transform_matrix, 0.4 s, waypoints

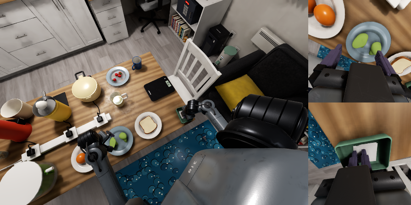R 163 -372 17, 0 0 -100, 85 -52 0, 13. L 450 109 129, 0 0 -100, 0 -100 0, 94. Base. Camera 195 -44 899, 23 -28 -93, -78 -63 0
right matrix: 0.519 0.855 0.004 0.163 0.855 -0.519 -0.002 -0.372 0.000 0.004 -1.000 0.017; gripper: 0.013
left matrix: 1.000 0.000 0.000 0.450 0.000 -1.000 0.000 0.109 0.000 0.000 -1.000 0.129; gripper: 0.094
base: 0.000 0.000 0.000

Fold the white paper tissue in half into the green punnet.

right matrix: 0.520 0.854 0.003 0.163 0.854 -0.520 -0.002 -0.372 0.000 0.004 -1.000 0.037
left matrix: 1.000 0.000 0.000 0.450 0.000 -1.000 0.000 0.110 0.000 0.000 -1.000 0.129
